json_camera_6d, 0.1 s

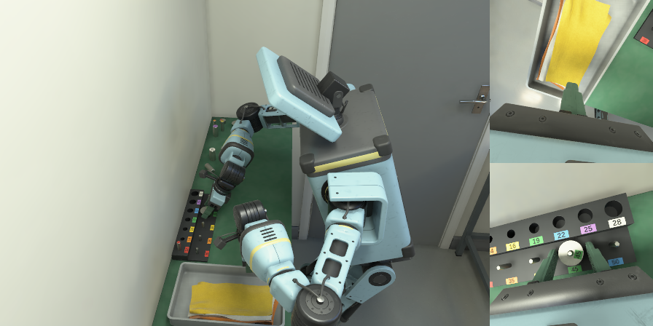R -144 175 1630, -49 67 56, 9 -60 80, 54. L 13 302 1251, 0 80 60, -8 -60 79, 0. Base. Camera 1148, 0 -80 -60
{"right": {"position": [-0.144, 0.175, 1.630], "rotation": [-0.869, -0.439, -0.230, 0.092, -0.599, 0.796], "gripper": 0.054}, "left": {"position": [0.013, 0.302, 1.251], "rotation": [-0.997, 0.051, -0.062, -0.080, -0.602, 0.794], "gripper": 0.000}, "base": [0.000, 0.000, 0.000]}

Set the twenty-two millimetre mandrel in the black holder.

{"right": {"position": [-0.144, 0.173, 1.628], "rotation": [-0.869, -0.438, -0.230, 0.091, -0.598, 0.796], "gripper": 0.054}, "left": {"position": [0.013, 0.302, 1.251], "rotation": [-0.997, 0.051, -0.062, -0.081, -0.602, 0.794], "gripper": 0.000}, "base": [0.000, 0.000, 0.000]}
